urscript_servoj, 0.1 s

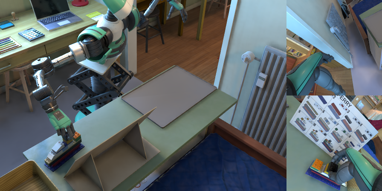R joints 119 132 -86 88 95 -72 -27, 216 -724 119, 0 -1 -100, 95 -32 0, 25, tips 16 26 124, 24 66 125, 7 67 124, -10 43 56, -22 42 51. L joints 7 56 56 129 75 -111 10, 362 437 210, 0 0 -100, -100 0 0, 96, tips 15 12 123, 21 -106 124, 4 -106 125, -13 -107 122, -28 -104 102. Torso joints 166. Base. Camera 876 -1442 1115, -29 71 -64, 92 38 1
servoj([2.0733, 2.2967, -1.4957, 1.5440, 1.6567, -1.2592, -0.4717]) # right
rq_move(188) # right
set_thumb([0.016, 0.026, 0.124]) # right
set_index([0.024, 0.066, 0.125]) # right
set_middle([0.007, 0.067, 0.124]) # right
set_ring([-0.010, 0.043, 0.056]) # right
set_little([-0.022, 0.042, 0.051]) # right
servoj([0.1293, 0.9762, 0.9782, 2.2530, 1.3123, -1.9366, 0.1739]) # left
rq_move(0) # left
set_thumb([0.015, 0.012, 0.123]) # left
set_index([0.021, -0.106, 0.124]) # left
set_middle([0.004, -0.106, 0.125]) # left
set_ring([-0.013, -0.107, 0.122]) # left
set_little([-0.028, -0.104, 0.102]) # left
set_torso([0.166])
set_base([0.000, 0.000, 0.0000])

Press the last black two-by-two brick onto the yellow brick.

servoj([2.0787, 2.3020, -1.5185, 1.5427, 1.6576, -1.2458, -0.4810]) # right
rq_move(228) # right
set_thumb([0.020, 0.067, 0.105]) # right
set_index([0.021, 0.043, 0.116]) # right
set_middle([0.005, 0.048, 0.116]) # right
set_little([-0.021, 0.041, 0.052]) # right
servoj([0.1308, 0.9801, 0.9755, 2.2550, 1.3137, -1.9364, 0.1792]) # left
set_base([0.000, 0.000, 0.0003])
